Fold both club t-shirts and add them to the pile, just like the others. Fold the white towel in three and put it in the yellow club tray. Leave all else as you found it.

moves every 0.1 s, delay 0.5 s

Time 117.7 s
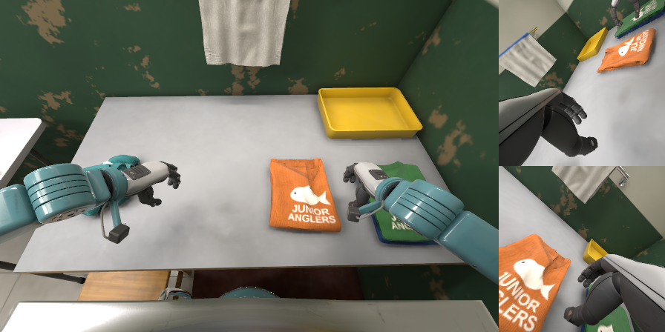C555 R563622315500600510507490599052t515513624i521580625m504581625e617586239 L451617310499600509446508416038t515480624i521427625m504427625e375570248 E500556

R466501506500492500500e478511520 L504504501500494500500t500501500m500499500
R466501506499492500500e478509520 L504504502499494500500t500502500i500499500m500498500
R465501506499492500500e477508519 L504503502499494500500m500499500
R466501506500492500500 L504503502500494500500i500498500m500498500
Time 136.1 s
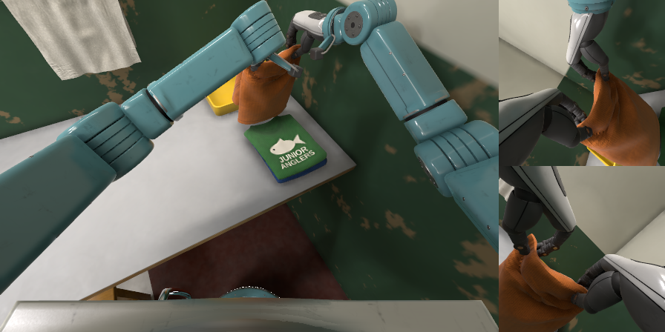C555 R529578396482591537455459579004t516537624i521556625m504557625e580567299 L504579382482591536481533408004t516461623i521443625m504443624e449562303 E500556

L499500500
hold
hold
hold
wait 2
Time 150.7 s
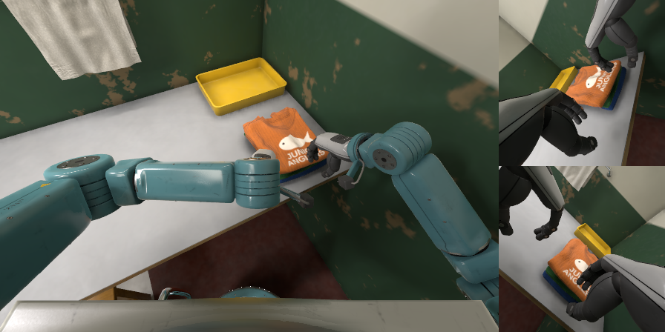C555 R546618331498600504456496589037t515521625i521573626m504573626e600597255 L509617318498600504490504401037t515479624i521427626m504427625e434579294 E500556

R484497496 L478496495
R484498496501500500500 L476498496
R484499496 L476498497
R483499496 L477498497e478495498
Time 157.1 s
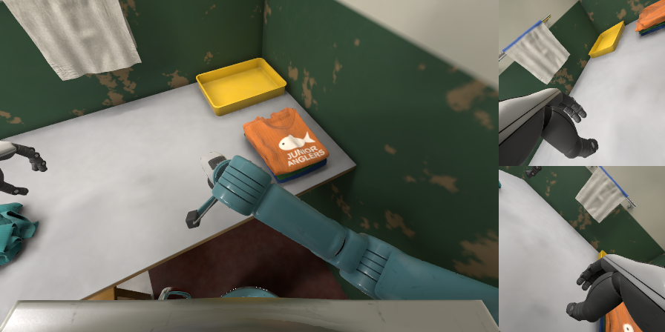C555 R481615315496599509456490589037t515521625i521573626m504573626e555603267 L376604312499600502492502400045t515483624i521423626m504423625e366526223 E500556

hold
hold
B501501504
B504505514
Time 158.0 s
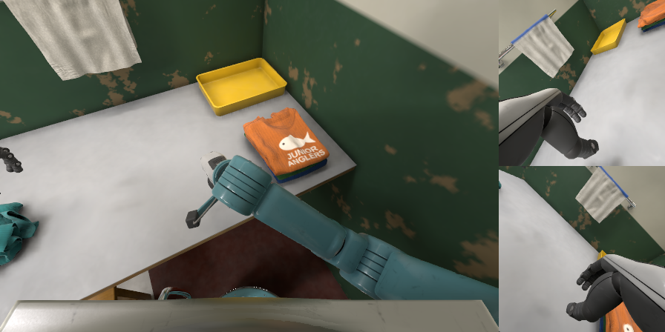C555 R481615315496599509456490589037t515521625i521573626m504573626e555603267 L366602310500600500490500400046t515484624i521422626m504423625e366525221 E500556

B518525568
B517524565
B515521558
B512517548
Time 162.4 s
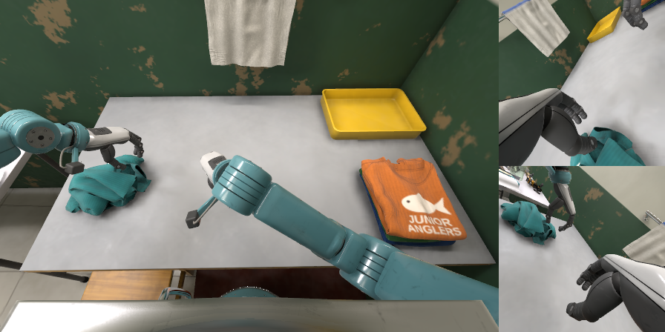C555 R481615315496599509456490589037t515521625i521573626m504573626e555603267 L418623339500600500444500417037t515479624i521427625m504427625e372555258 E500556

L500508500i500499500
L500504500
hold
hold
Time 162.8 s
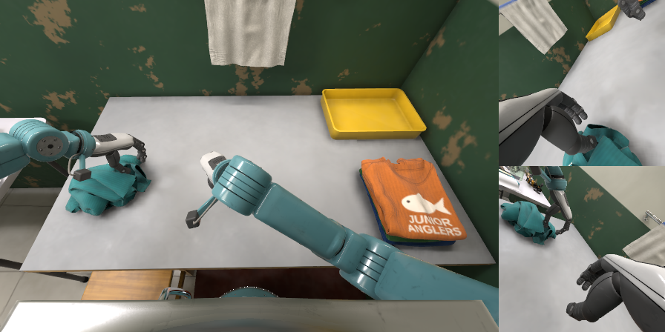C555 R481615315496599509456490589037t515521625i521573626m504573626e555603267 L418629339500600500444501417033t515476624i521429625m504428625e373557259 E500556

Lt500497500i500503500m500503500
Li500502500m500501500
Lt500491498i500505499m500503499
Lt500498500i500501500m500501500
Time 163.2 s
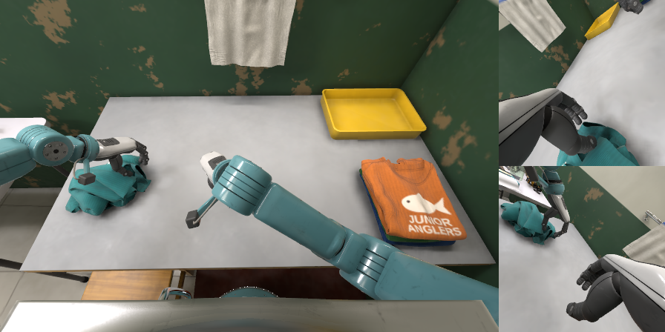C555 R481615315496599509456490589037t515521625i521573626m504573626e555603267 L418632338500600500444501417034t515478624i521428625m504428625e374558259 E500556

Lt500499500i500502500m500502500
Lt500501500m500500501
Lt501492498i500506499m500503499
Lt500501500i499500500m500501500
Lt500494499i500504499m500503499
Lt499503502i500499501m500501501
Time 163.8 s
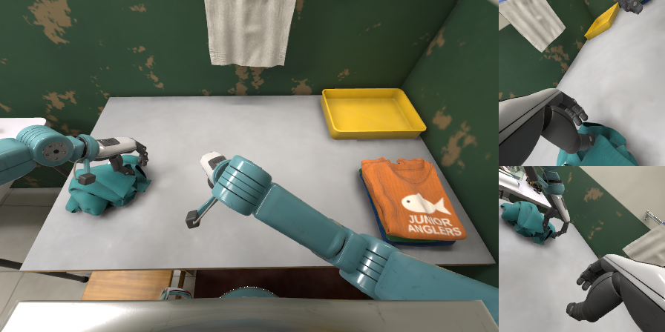C555 R481615315496599509456490589037t515521625i521573626m504573626e555603267 L418632338500600500444501417026t515473624i521432625m504432625e374558259 E500556

Lt500498500i500502500m500501500
Lt500502501i500499501
Lt500497499i500502499m500501499
Lt501489497i500507498m500504499
Lt500500501i500501500m500499500
Lt500495499i500503500m500501500
Lt501492497i500506498m500503499
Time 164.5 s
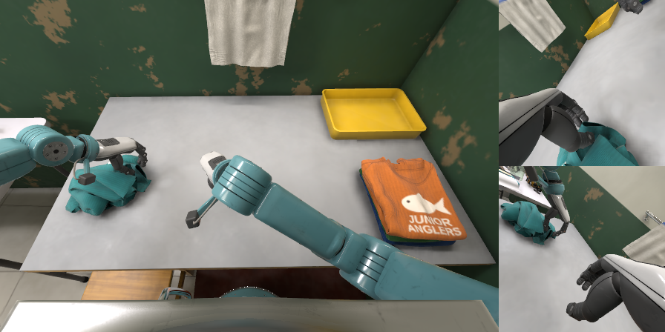C555 R481615315496599509456490589037t515521625i521573626m504573626e555603267 L418632338500600500444501417020t515470624i521435625m504434625e374558259 E500556

Lt502480492i499513495m500508498
Lt502481492i499513495m500508498
hold
Lt502485494i500511496m500503499
Lt502485494i500512496
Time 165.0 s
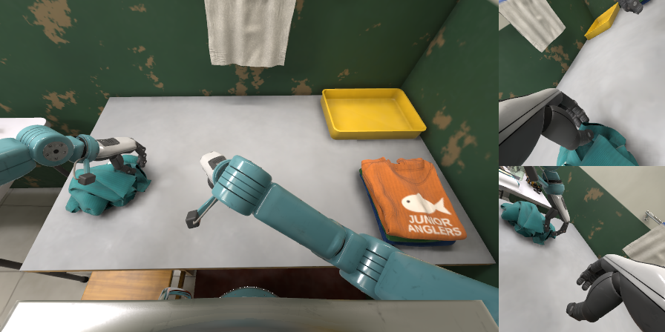C555 R481615315496599509456490589037t515521625i521573626m504573626e555603267 L418632338500600500444501417009t516463623i521441624m504436624e374558259 E500556

Lt502484493i500513495m500502499
Lt502484493i499514495m500503500
Li499515495
Lt502484493
Lt502483492i498516494m500503499
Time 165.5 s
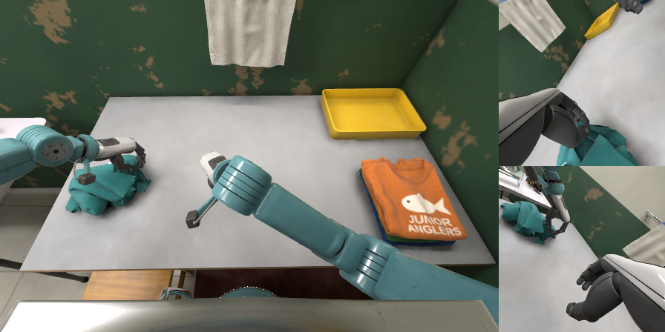C555 R481615315496599509456490589037t515521625i521573626m504573626e555603267 L418632338500600500444501417000t516456621i521443624m504444622e374558259 E500556

Lt502482492m500504499
hold
Li499516493
Lt504481491i500517493m501504498
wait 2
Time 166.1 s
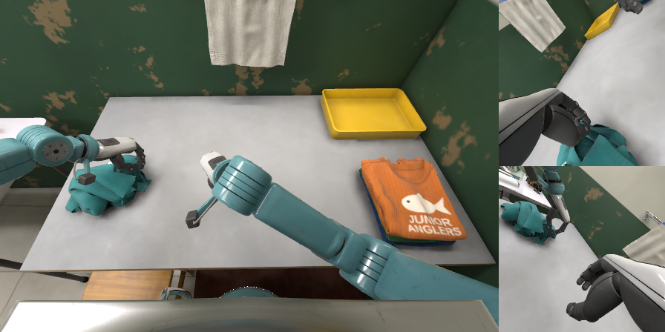C555 R481615315496599509456490589037t515521625i521573626m504573626e555603267 L418632338500600500444501417000t515456621i522444625m504446623e374558259 E500556

hold
Lm500505498
hold
R502500500 L500499500
R504500500 L501497500
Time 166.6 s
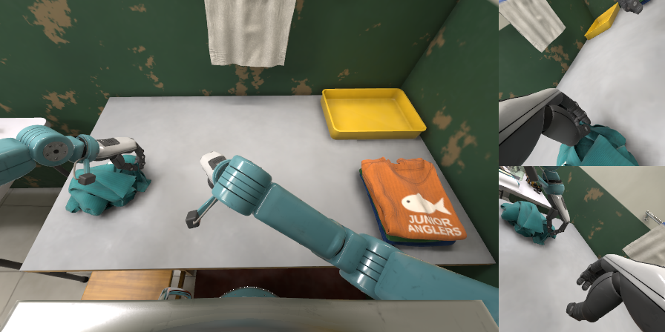C555 R481615315496599509456490589037t515521625i521573626m504573626e555603267 L418632338500600500444501417000t515456622i523445625m505446623e374558259 E500556

R508499500501501500500 L502493501501500500500
R513499500502502500500 L503488501502500500500
R519499500502503500500 L503483500503500500500
R523498500502504499500 L505479500503500500500
R527498500503504499500 L506475501504500500500
R530498501503505499500 L507471502505500500500
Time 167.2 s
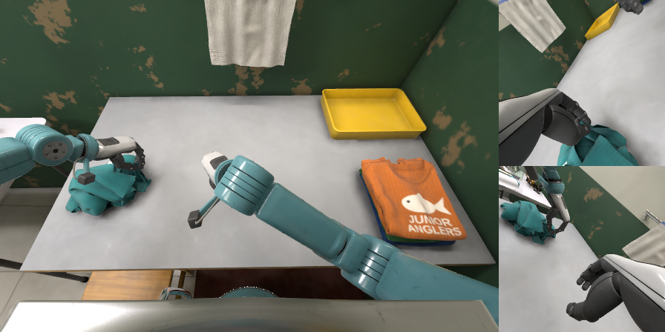C555 R482615315496599509456490589037t515521625i521573626m504573626e556603267 L419631338500600501444501417000t515456622i523445625m504446623e374558259 E500556

R531498501503505499500 L508470502505500500500
R530497501503505499500 L508469502505500500500
R528497501504504499500 L509469502505500500500
R525497501504503499500e523497495 L510469501505500500500
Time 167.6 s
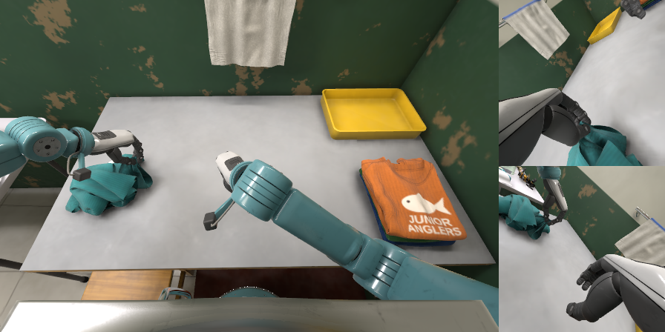C555 R491614315497599513460487591037t515521625i521573626m504573626e562604265 L420623339500600505445504417000t515456622i523445625m504446623e372555257 E500556

R523497501503500499500 L510469501506500500500
R522497502503498499500 L510469502507500500500
R521498501503497499500 L511470502508499500500
R519497501503496499500 L511470502508499500500
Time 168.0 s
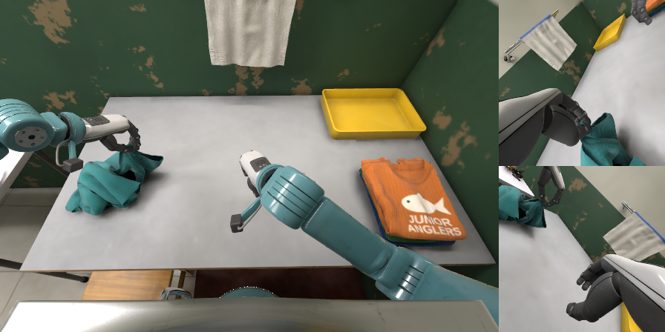C555 R505613316499598519467482593037t515521625i521573626m504573626e574605260 L424608340500599514445512418000t515456622i523445625m504446623e370551255 E500556

R519497501502496498500 L512470502508499499500
R519496502503496498500 L512470503508499499500
R517497502503496499500 L512470503507499500500
R516497502503497499500 L513470503507499500500
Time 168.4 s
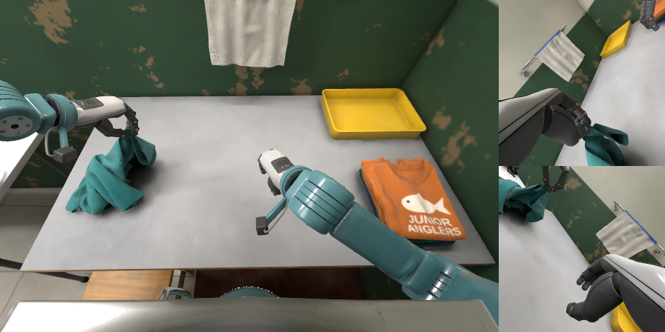C555 R514612317500597523466478591037t515521625i521573626m504573626e582603259 L428596341500597522445518419000t515456622i523445625m504446623e370549254 E500556

R516497501503497499500 L513470503508499500500e501496506
R515497501503496499500 L513470502508500499500e502495507
R514497501502496499500 L513471502508500499500
R513497502502496499500 L513471503508499500500
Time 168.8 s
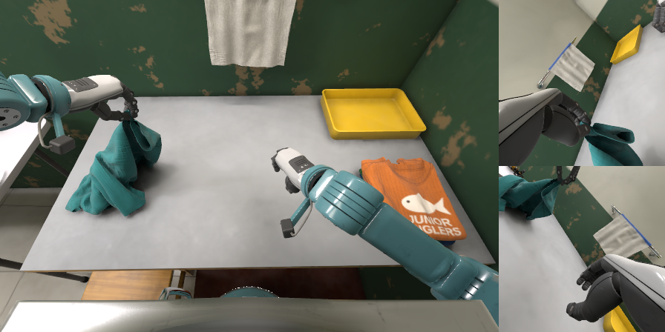C555 R523610317500596528459475588037t515521625i521573626m504573626e594599256 L434582343500594535446529421000t515456622i523445625m504446623e370547255 E500556

R512497502503497499500 L512470503508499500500
R512497501503498499500 L513470502507499500500
R511497501502498499500 L513471502507499500500
R510497501502498500500 L513471502507499499500
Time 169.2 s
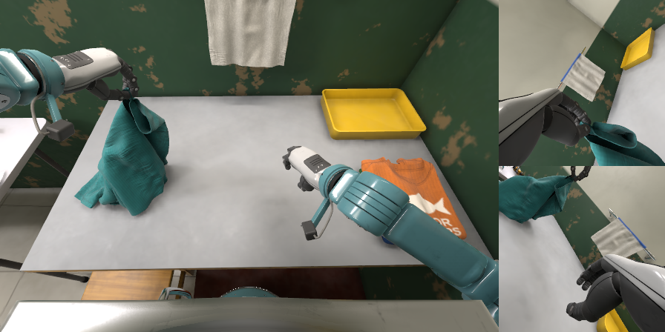C555 R529609318500595531455472585037t515521625i521573626m504573626e601596254 L438570344500590544447538424000t515456622i523445625m504446623e370546257 E500556

R510497501503498500500 L512471502507500499500
R510497501 L512470502507500500500
R510498501502499499500 L513470502507499500500
R510498501502499499500 L514471502507499499500
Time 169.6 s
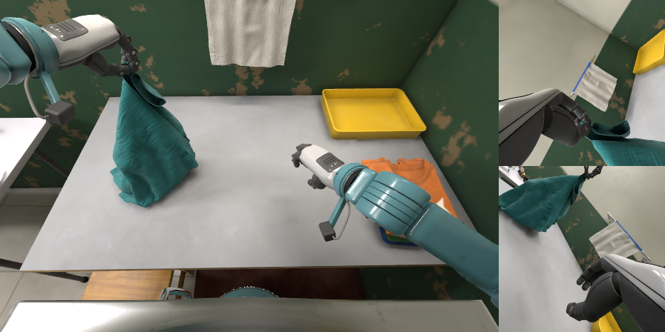C555 R534607319500594535450470581037t515521625i521573626m504573626e609591251 L445555346499583555449547428000t515455621i523445625m504446623e373546264 E500556

R510497501503499499500 L513471502507500499500e509492515
R509497501503498500500 L513470502507500500500
R508498501502498500500 L513471502507499500500
R508498502502499499500 L513471502507499499500
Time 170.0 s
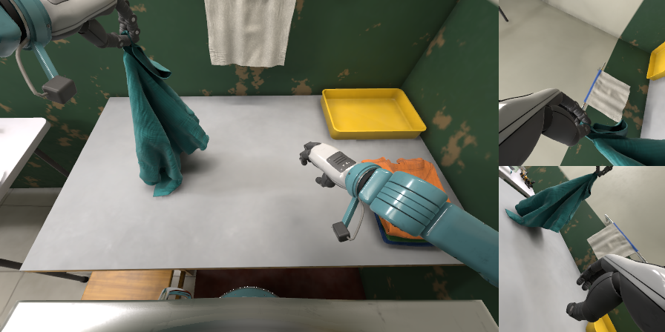C555 R538606319500593538449467579037t515521625i521573626m504573626e613588249 L449544347499578562449554433000t515455621i523445625m504446623e375545269 E500556

R508498502502499499500 L513471502507500499500
R507498501502499499500 L513471502507500500500
R507498500502499499500 L514471501507499500500
R505498501502499500500 L513471502507499499500
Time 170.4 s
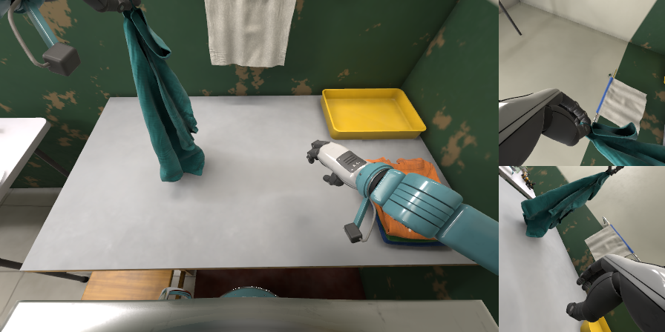C555 R542605320499591542447465577037t515521625i521573626m504573626e618583247 L455531348499571570450561438000t515455621i523445625m504446623e380542276 E500556

R505498501502499500500 L512474502506500499500
R504498501502499500500 L511477501506500500500
R503498500502499499500 L509481500505500500500
L507485500504500500500e507491505
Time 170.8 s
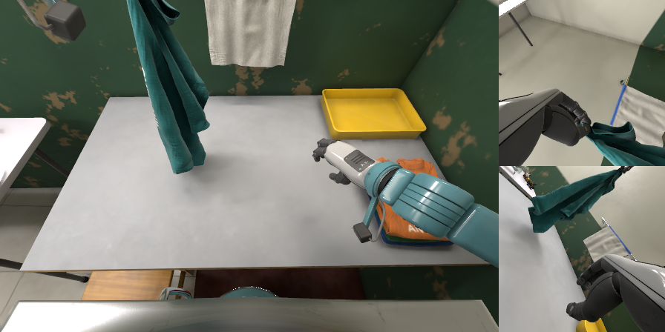C555 R545604321500590544445463575037t515521625i521573626m504573626e621580245 L461518349499564577451567444000t515455621i523445625m504446623e385539283 E500556

R501500500501499500500 L505490501503500500500e504493503
L503493501
hold
R500499500
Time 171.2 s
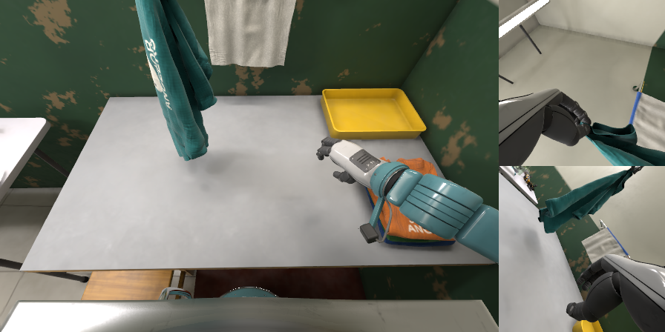C555 R547603321500588547444461573037t515521625i521573626m504573626e624577243 L466507350499557582452572450000t515455621i523445625m504446623e391535289 E500556

hold
hold
hold
hold
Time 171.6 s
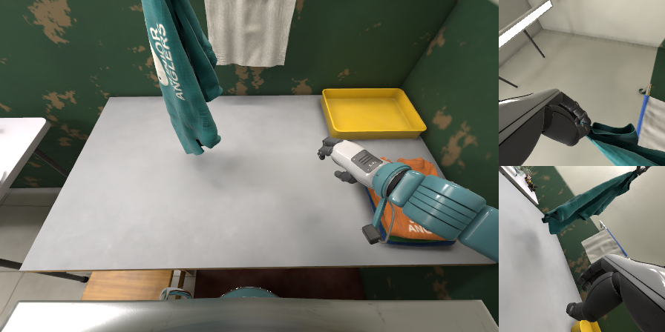C555 R548603321499588548443460572037t515521625i521573626m504573626e624576243 L468503350499554584452573452000t515455621i523445625m504446623e393532291 E500556

hold
hold
E503490
E510466
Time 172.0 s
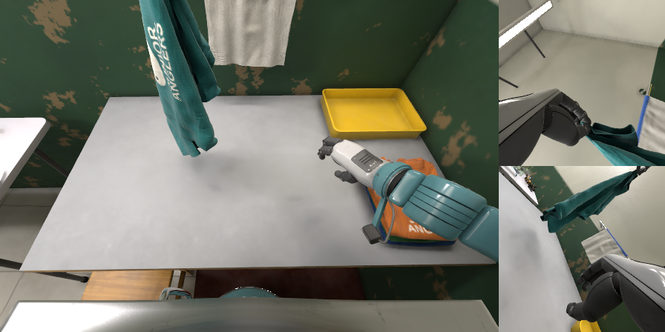C555 R548602321499588548443460572037t515521625i521573626m504573626e624576243 L468503350499554584452574452000t515455621i523445625m504446623e393532291 E500556

E517439
E521425
E518433
E512458
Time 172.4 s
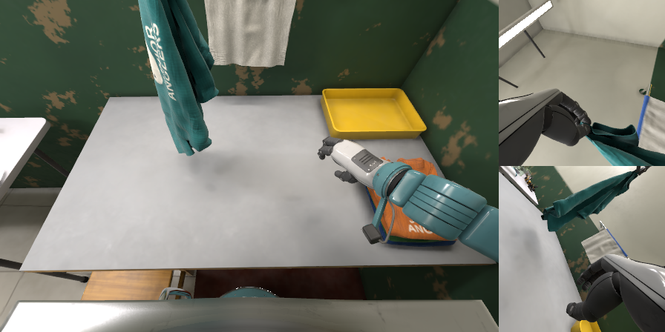C555 R548602321499588548443460572037t515521625i521573626m504573626e624576243 L468503350499554584452574452000t515455621i523445625m504446623e393532291 E500556

hold
hold
hold
hold
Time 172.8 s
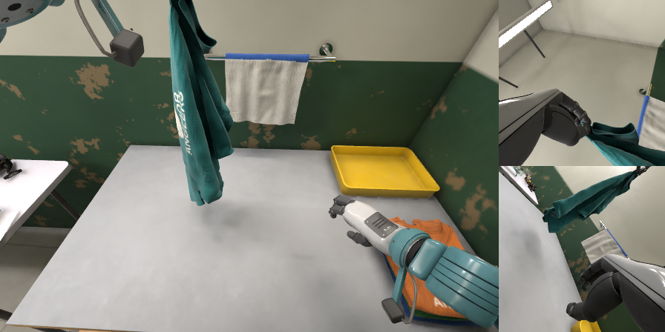C541 R554607314503588548448460576037t515521625i521573626m504573626e625581231 L476508349505554584449574456000t515455621i523445625m504446623e398537295 E504542

hold
hold
hold
hold
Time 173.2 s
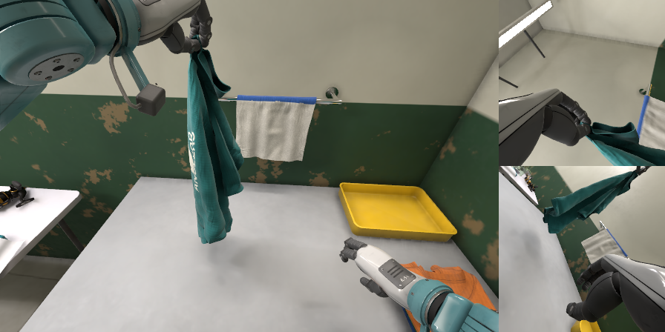C535 R556609311504588548450460577037t515521625i521573626m504573626e625583226 L480510348508554584447574457000t515455621i523445625m504446623e400539297 E506536

hold
hold
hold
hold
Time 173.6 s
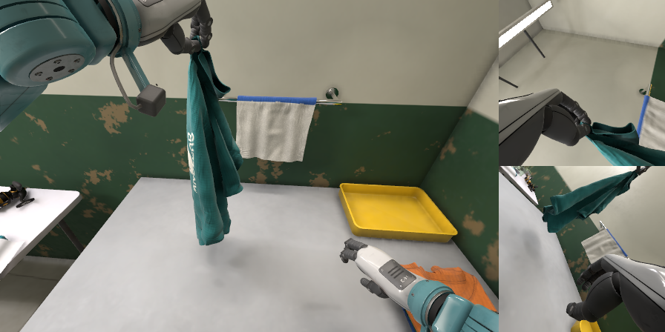C535 R556610311504588548450460577037t515521625i521573626m504573626e625583226 L480510348508554584447574457000t515455621i523445625m504446623e400539297 E506536

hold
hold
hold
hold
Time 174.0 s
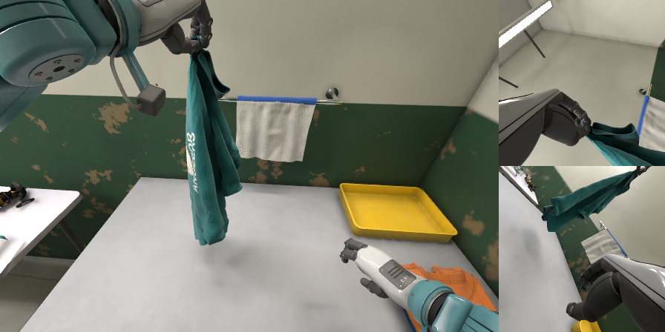C535 R556610311504588548450460577037t515521625i521573626m504573626e625583226 L480510348508554584447574457000t515455621i523445625m504446623e400539297 E506536

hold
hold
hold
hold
